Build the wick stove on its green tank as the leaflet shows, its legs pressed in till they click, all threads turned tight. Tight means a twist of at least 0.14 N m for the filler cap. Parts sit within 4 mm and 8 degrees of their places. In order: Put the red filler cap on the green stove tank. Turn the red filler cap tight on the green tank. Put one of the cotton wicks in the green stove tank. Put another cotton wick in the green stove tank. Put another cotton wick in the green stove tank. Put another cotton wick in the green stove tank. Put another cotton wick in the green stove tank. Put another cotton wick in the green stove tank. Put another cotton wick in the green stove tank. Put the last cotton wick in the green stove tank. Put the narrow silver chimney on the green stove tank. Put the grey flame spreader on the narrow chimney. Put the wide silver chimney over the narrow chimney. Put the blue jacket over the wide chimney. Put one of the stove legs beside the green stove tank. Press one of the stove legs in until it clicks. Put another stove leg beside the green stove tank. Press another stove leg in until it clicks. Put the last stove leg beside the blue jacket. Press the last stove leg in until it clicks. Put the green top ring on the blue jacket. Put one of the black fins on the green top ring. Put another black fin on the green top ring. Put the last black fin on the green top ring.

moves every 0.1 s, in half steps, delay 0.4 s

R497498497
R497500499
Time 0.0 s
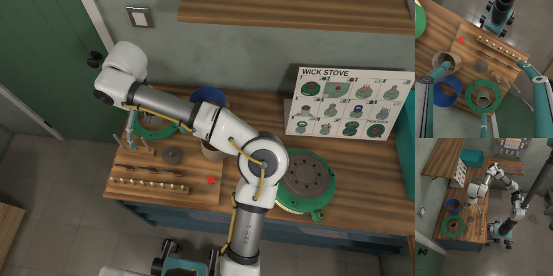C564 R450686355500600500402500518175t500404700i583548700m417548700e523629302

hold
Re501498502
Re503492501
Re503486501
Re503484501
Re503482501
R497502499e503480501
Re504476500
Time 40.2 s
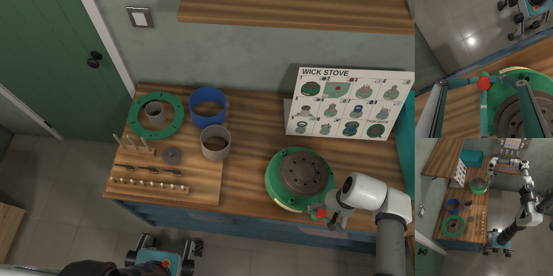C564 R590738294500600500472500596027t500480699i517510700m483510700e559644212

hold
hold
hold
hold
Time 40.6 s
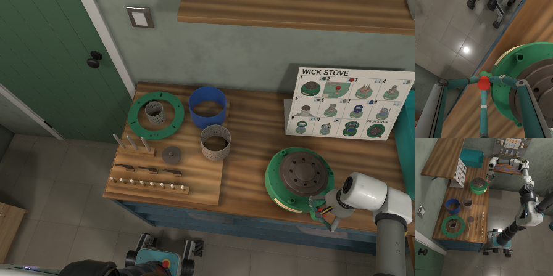C564 R590738294500600500509500600027t500480699i517510700m483510700e559643212

hold
R497492497
hold
R497490497
Rt500506498i490494496
Rt500507498i488493496m511492496
Rt500508498i486492495m513491495
Rt500510497i485492494m514490494
hold
R497492497500494500500t500505499i492496498m507495498
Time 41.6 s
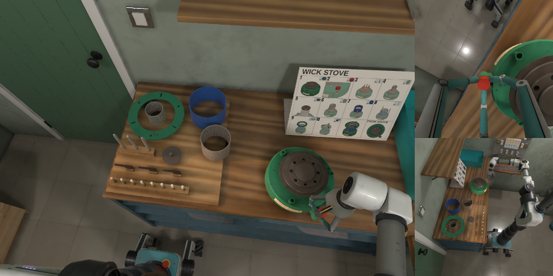C564 R590738294500600500510500599026t500480699i517510700m483510700e559643212

R497492497500484500500t500499500i500500501m500500501
R497492497500456500500i501500500m499501500
R497492497502420499500t500498500i501500500m499501500e500502500
R497496497500386500500t500498500i502500499m499501499e500506504
R497498497500366500500t500497500i502501499m498501499
R497498497500358500500t500496500i504502499m496503499
R497498499500354500500m497502500
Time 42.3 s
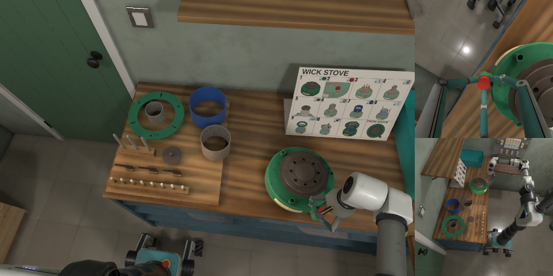C564 R590737294500600500499500600030t500479699i519511701m481511701e559643212

R497496499500352500500
R497496499500352500500e501502506
R497496497500352500500
R497496497502352499500
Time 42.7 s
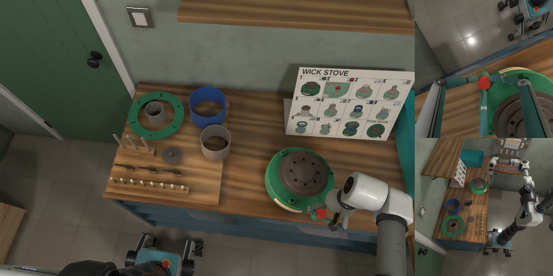C564 R590737294500600500437500577037t500475699i522512699m478513700e559644212

R497498497502352499500
R497498497502352499500e500500500
R497496499500352500500
R496496500500352500500
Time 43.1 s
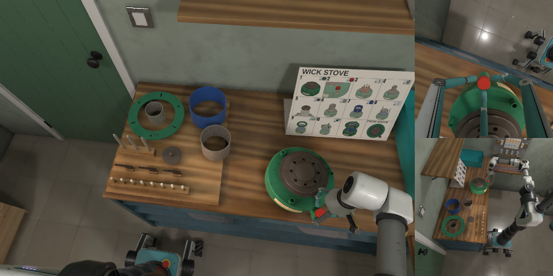C564 R590737294500600500401500511040t500474699i523513699m477513700e559644212

R497496499500352500500e500502504
R497498497500352500500
R497496497500352500500
R497498497500352500500
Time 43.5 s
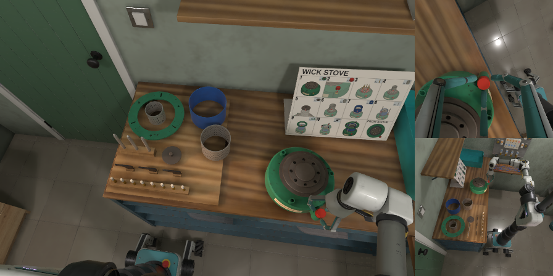C564 R590737294500600500421500439040t500474699i523513699m477513700e559643212

R497496499500352500500e500502504
R497496499502352499500
R497496497500352500500
R497496497500350500500
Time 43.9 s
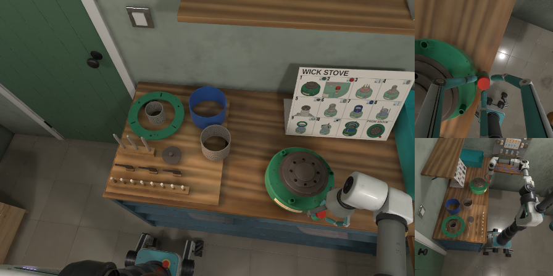C564 R590737294500600500486500401040t500474699i523513699m477513700e559643212

R497498497500362500500
R496496500500384500500e501504506
R497496499500416500500
R497496497500450500500
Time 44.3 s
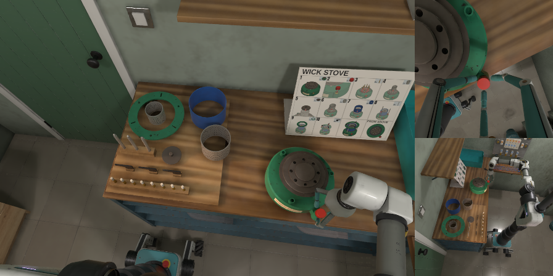C564 R590737294500600500559500419040t500474699i523513699m477513700e559644212

hold
hold
hold
hold
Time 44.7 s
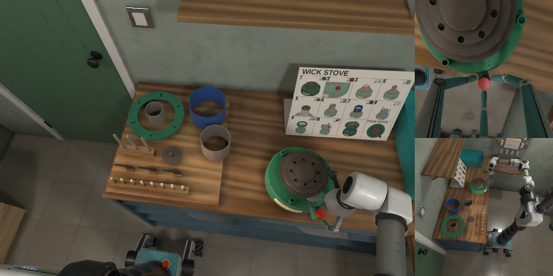C564 R590737294500600500594500466040t500474699i523513699m477513700e559644212

hold
hold
R497498499
R497500499
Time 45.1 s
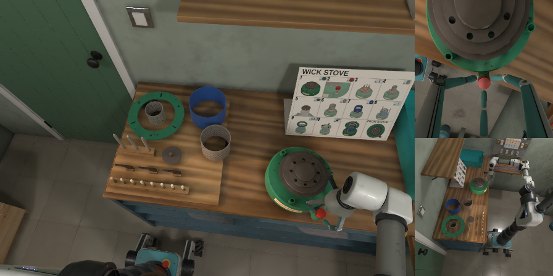C564 R590737294500600500596500472040t500474699i523513699m477513700e559644212

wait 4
R496498500t500505500i495498500m506497499
R496500502500504500500t500510500i491495500m510494499
R496500502500508500500t500507500i494497500m505497499
R497500499500514500500t500503499i495497498m505497498
R497500499500526500500t500507497i489493495m513492495
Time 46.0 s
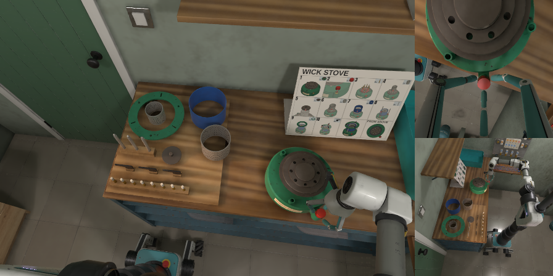C564 R590738294500600500596500472040t500474699i523513699m477513700e559644212

R497498499500544500500t500513495i482489492m521487492
R497498499502576499500t500511496i485492494m516490494
R497496499502606499500t500507498i488495497m513492496
R497496499502628499500e500500500
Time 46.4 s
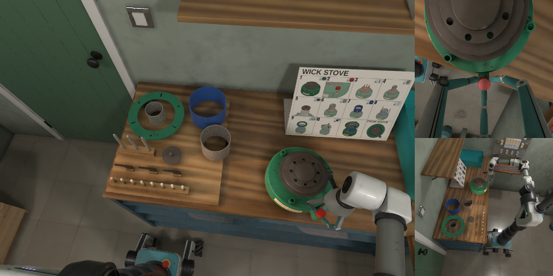C564 R590738294500600500595500468028t500480699i518510699m482511699e559644212

R497496499500640500500
R497496499500646500500i488494496
R497496499500648500500e501502506
R497496499500648500500
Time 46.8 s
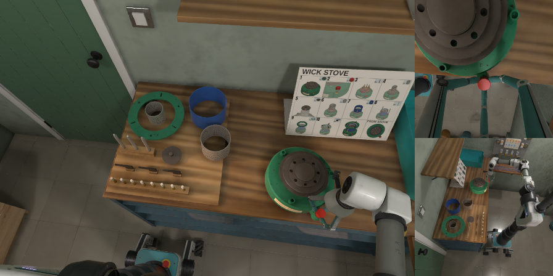C564 R590738294500600500575500434027t500481698i517510699m483510699e559643212

R497496499500648500500
R497496499500648500500
R497496499500650500500i487495496m512491496e501504506
R497496499500650500500
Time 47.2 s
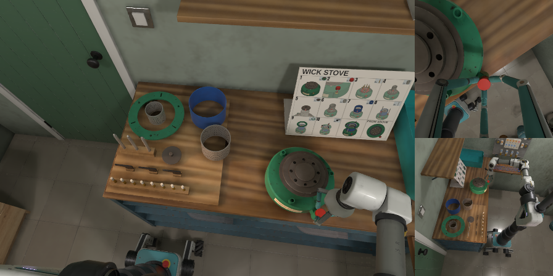C564 R590738294500600500510500400027t500481698i518510699m483511699e559643212

R497496499500650500500
R497496499500648500500t500508497i486495495m513490495
R496496500500648500500t500507498i487495496m512491495
R496496500500648500500e500502504
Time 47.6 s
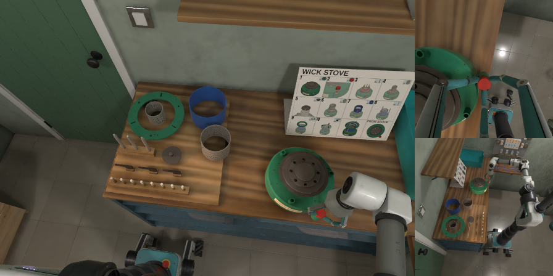C564 R590738294500600500438500422027t500481698i518510699m483510699e559644212

R496496500500646500500
R497496499500630500500t500508498m512492496
R497496499500612500500t500509498i486495496
R497496499500598500500t500511497i484494495m515491495
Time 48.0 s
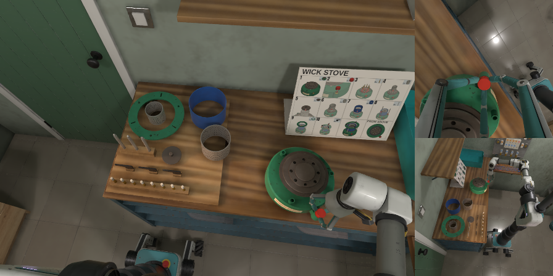C564 R590739294500600500401500488027t500481698i517510699m483510699e559643212

R497496499500590500500t500508498i487496496m512492496
R496496500500586500500t500510497i485495495m514491495e500504504
R496496500500584500500t500508498i487496496m511492496
R496496500500584500500
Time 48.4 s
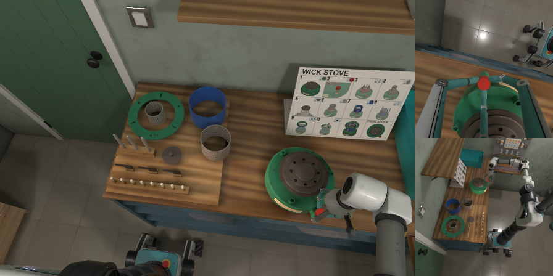C564 R590739294500600500415500552027t500480699i518510699m483510699e559643212

R495496498500584500500t500510497i484496495m512490495
R495496498500584500500t500512496i481496494m513488494
R497496497500582500500t500514495i479496493m515485493
R497494497500560500500
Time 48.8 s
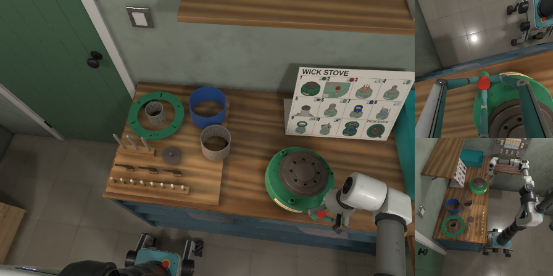C564 R590739294500600500446500584027t500480699i518509699m484510699e559644212

R497494497500538500500i480497494m513483494
Rt500513496m512482493
R496494500i479498493m511481493
hold
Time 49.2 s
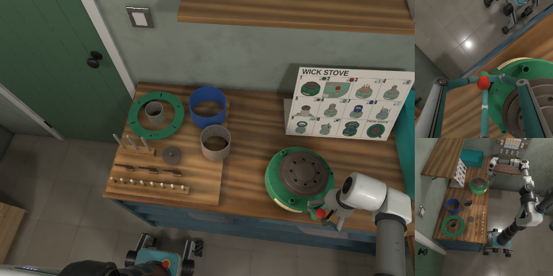C564 R590739294500600500486500599026t500480698i518508699m486512698e559643212

Ri478499493m511480493
R496494500500498500500t500510497i485497495m508485495
R497494497500490500500t500504499i495500499m503495499
R497494497500474500500t500499500i501500500m500501500
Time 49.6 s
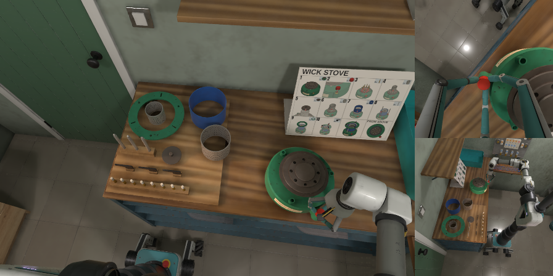C564 R590739294500600500497500600026t500480698i518507698m486512698e559643212

R497494497500440500500i501501500m499501500e501508506
R497496497500404500500t500499500i501501500m499501500
R497496499500376500500t500498500i502501500m499501500
R497496499500360500500i502501500m499501500
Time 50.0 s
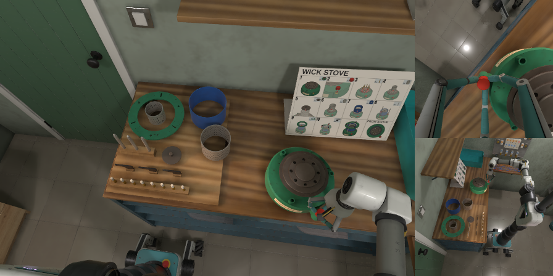C564 R590739294500600500494500600027t500479698i518507699m485512699e559643212

R497496499500354500500i502501500m498501500
R497498497500354500500t500499500i502502500m496500500e500502504
R497498497500354500500i501503500m496499500
R497498497502352499500t500498501i501503501m496499501
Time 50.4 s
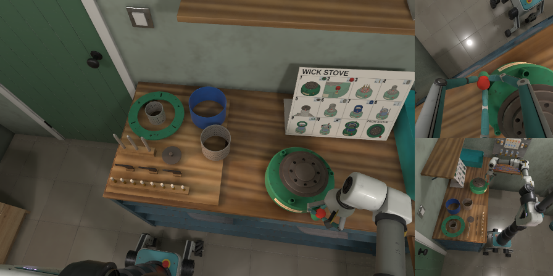C564 R590738294500600500449500586032t500477699i520509699m483514699e559644212

R497498497502352499500
R497496497502356499500
R497496497500374500500e500502504
R497496499500398500500
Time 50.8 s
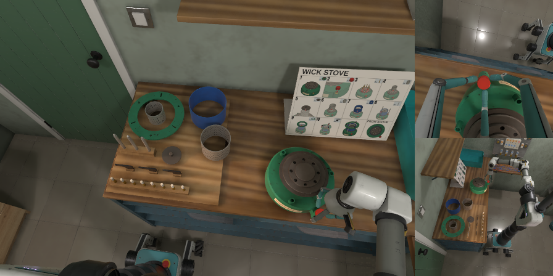C564 R590738294499600500404499527037t500475699i522511699m479514699e559644213

R497496499500432500500
hold
hold
hold
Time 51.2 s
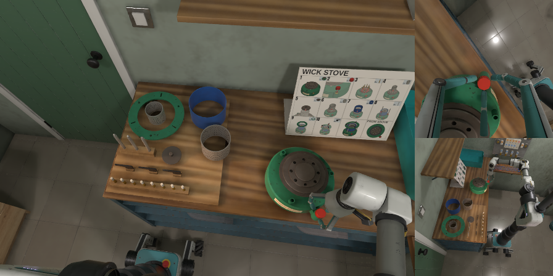C564 R590738294500600500410500457040t500474700i523513700m477513700e559644212

hold
hold
R497498497500502500500t500503500i497499500m503498500
R498500496500506500500t500509500i492496500m508495500
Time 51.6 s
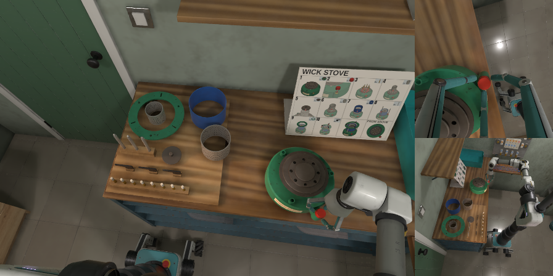C564 R590738294499600500422500438040t500474700i523513700m477513700e559644212

R498500496500510500500t500501499i498499499m502498499
R498498496499514498500t500506498i492495497m508495497
R497498497499526498500t500511497i485492495m514492495
R497496499500536500500t500515496i481490494m519489494
R497496499502534499500t500510497i487493496m514491495
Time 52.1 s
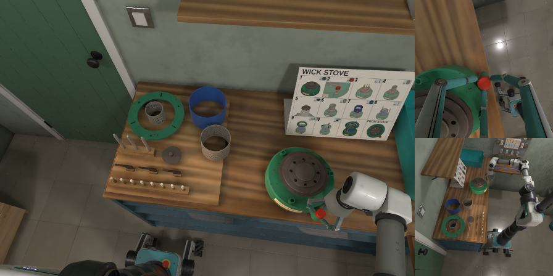C564 R590739294499600500421499439030t500479700i519511700m482511700e559644212

R497496497502528499500t500510497i486493495
R497496497500534500500t500511497i483493495m514488495
R497496497500546500500t500513496i480493493m515486493
R497496497500558500500t500514496i478493493m516484493
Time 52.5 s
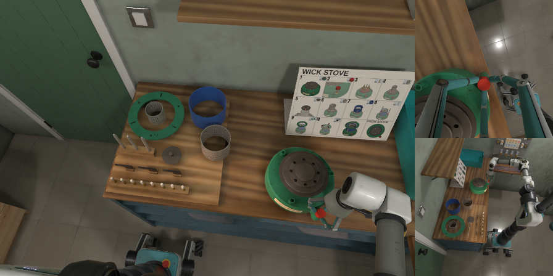C564 R590739294500600500414500450026t500481699i517509699m484511699e559643212

R498496496500566500500i476495492m514483493e500504504
R498496495500568500500i476497492m513481493
R497496497500568500500i475498492m512480493
R496494500500568500500i477501494m513478493
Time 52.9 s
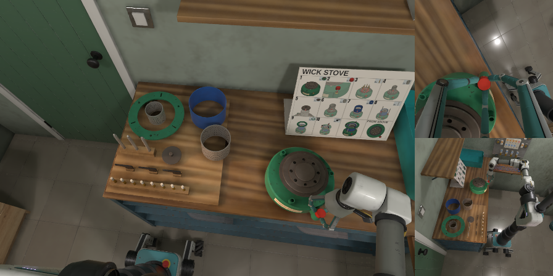C564 R590739294500600500406500467026t500481698i519506699m486513699e559643212

R496494500500568500500i476503494m512476493
R496494500500570500500i476505494m510473493
R496494502500566500500t500514495i476508494m509472492
R497494503502550499500
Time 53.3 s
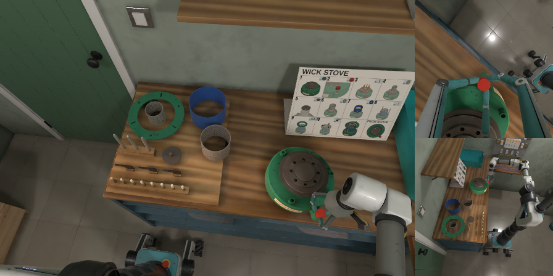C564 R590739294500600500400500501025t500481698i518503698m487515699e559644212

hold
hold
hold
R501494502499504498500t501515496i483496495
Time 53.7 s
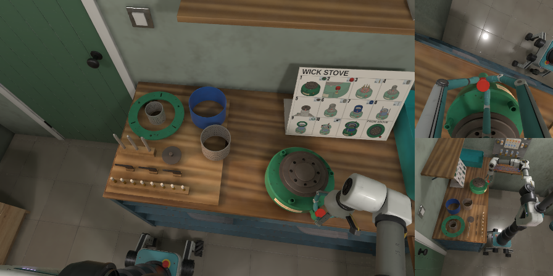C564 R589739293499600500406500534024t500481698i514505698m488517699e559643212

Ri485493495
hold
hold
R502496499502490499500t500512496i489495496m510486495
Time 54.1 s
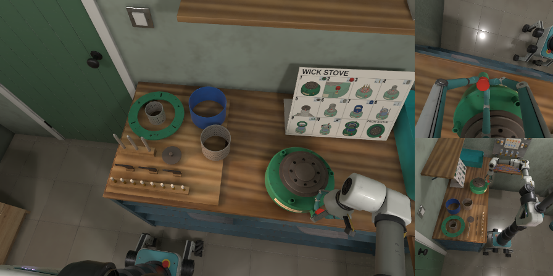C564 R589739294500600500409500542025t500480698i511513698m488515698e559643212

R502496499502472499500t500504499i496498499m502493499e500504500
R502496499502434499500t500499500i500501500m499500500
R500496500500396500500t500498500i501500500m498500500
R500496500500366500500t500498500i502500500m498500500e500504504
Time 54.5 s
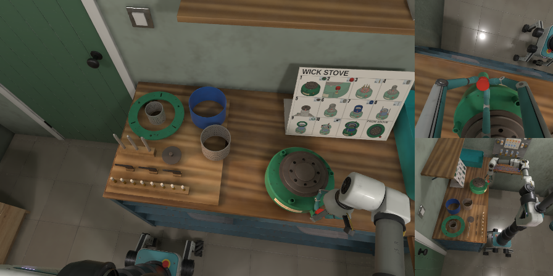C564 R589739294500600499410500543025t500479699i512512698m489515698e559643212

R497496499500354500500t500498500i502499500m498500500
R499496498500368500500t500497500i503500500m497501500
R497496497500394500500t500499500i503500499
R497496499500430500500
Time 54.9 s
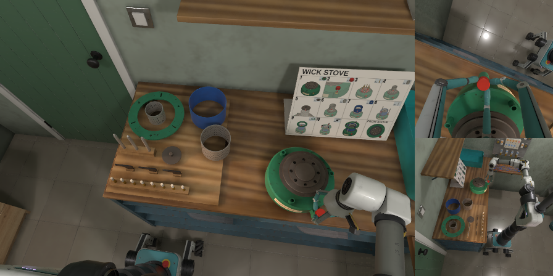C564 R590739294500600500401500511030t500478699i513515699m487517699e559643212

Rt500500501i504500500m497499500
Rt500499500i504499501m495497500
Ri504499501
Rt500499500i503499501m496497501
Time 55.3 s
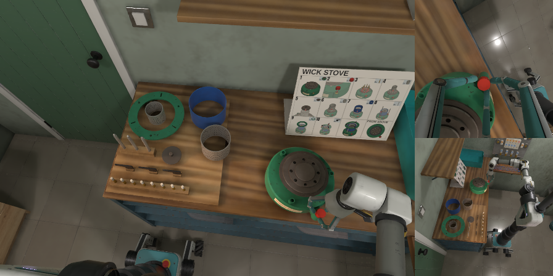C564 R590739294500600500415500447035t500475699i517515698m484518699e559643212

hold
Rt500501500i499498500m501497500
R497496497500502500500t500507500i493495500m507495500
R497496497500504500500t500503500i498498500m502499500
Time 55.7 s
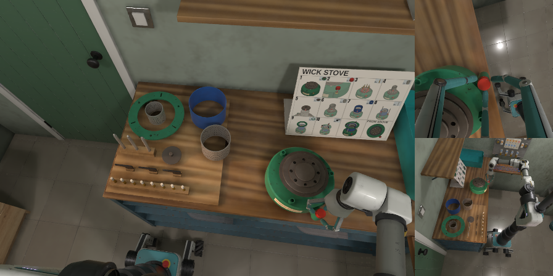C564 R590739294500600500422500438038t500475699i521514699m479515699e559643212

R497496497500508500500t500505499i494496498m507496498
R497498497500514500500t500509497i487493495m513492495
R497498497500526500500t500516495i479488492m521488492
R497496499500536500500
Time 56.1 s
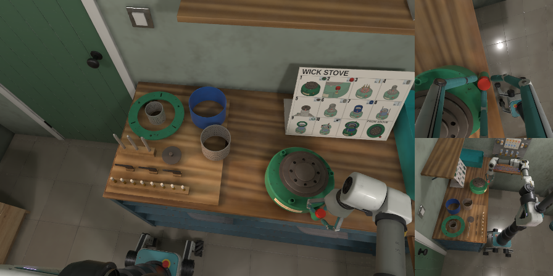C564 R590739294500600500421500438031t500478699i519511700m481511700e559643212

R497496499500534500500i482490494
R497494497500528500500m518488493
R497494497500534500500i480492493m516486493
R497496497500546500500i479493493e498508501
